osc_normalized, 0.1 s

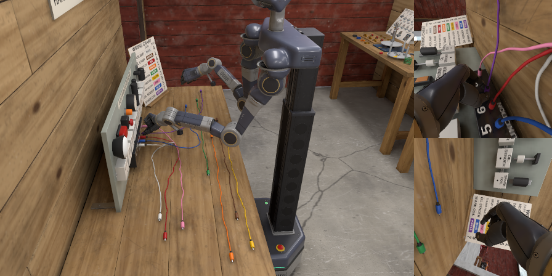R 421 -489 971, 33 -69 -64, 90 43 0, 12, tips 15 28 125, 16 66 126, 6 44 74, -10 40 66, -21 39 59. L 632 -72 879, 75 -4 -66, 5 100 0, 1, tips 16 -34 124, 16 -56 125, 7 -45 63, -10 -42 56, -22 -42 51. Base. Camera 408 1407 1733, -5 -85 -52, -100 6 0

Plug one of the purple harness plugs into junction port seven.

[0.000, 0.000, 0.000, 0.000, 0.000, 0.000, 0.74, 0.000, 0.000, 0.000, 0.000, 0.000, 0.000, 0.000, 0.000, 0.000, 0.000, 0.000, 0.000, 0.000, 0.000, 0.000, -0.005, -0.003, 0.000, 0.000, 0.000, 0.000, 0.99, -0.001, 0.025, 0.012, -0.006, -0.019, 0.015, 0.000, 0.000, 0.000, 0.000, 0.000, 0.000, 0.000, 0.000, 0.000, 0.000, 0.000, 0.000]
